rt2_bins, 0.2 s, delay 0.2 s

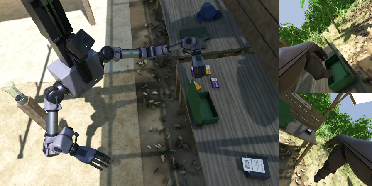R 521 -284 300, 39 18 -91, 82 38 42, 96, tips 15 -12 123, 26 105 124, 5 106 125, -16 106 122, -40 102 103. L 573 558 249, 25 -23 -94, -69 64 -34, 39, tips 15 -20 124, 23 -74 125, 5 -74 125, -13 -74 122, -34 -75 110. Base. Camera 988 -307 1346, -46 37 -81, 73 67 -11

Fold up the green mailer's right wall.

0 128 128 120 128 128 128 0 128 128 128 128 128 128 128 128 128 128 128 128 128 128 128 128 128 120 128 128 128 151 128 128 128 128 128 128 128 128 128 128 128 128 128 128 128 128 128 128
